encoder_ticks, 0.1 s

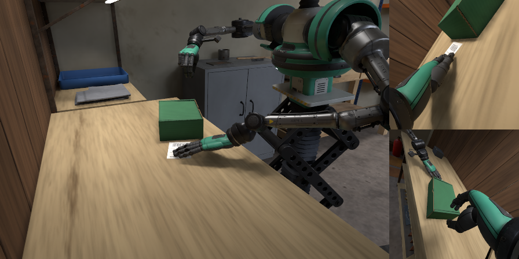R joints 78 84 -75 123 113 -41 -35, 443 -187 1015, 14 23 -96, 47 84 27, 32, tips 15 23 124, 23 70 125, 6 70 125, -10 40 66, -21 39 60. L joints 11 64 -35 116 27 -31 26, 474 230 803, 25 -1 -97, -85 47 -22, 31, tips 55 -104 75, 26 -145 96, 4 -154 100, -18 -145 98, -40 -123 86. Torso joints 275. Base. Camera 643 912 1241, -18 -90 -40, -98 20 -1
2934,3002,1195,3444,3338,1577,1651,32,15,23,124,23,70,125,6,70,125,-10,40,66,-21,39,60,2171,2781,1647,3369,2357,1690,2342,31,55,-104,75,26,-145,96,4,-154,100,-18,-145,98,-40,-123,86,275,0,0,2048

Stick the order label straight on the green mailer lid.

2934,3002,1195,3444,3338,1577,1652,32,15,24,125,23,70,125,6,70,125,-10,40,67,-21,39,60,2140,2807,1659,3390,2348,1698,2360,28,56,-103,75,27,-142,98,5,-151,105,-18,-145,98,-40,-123,85,275,0,0,2048
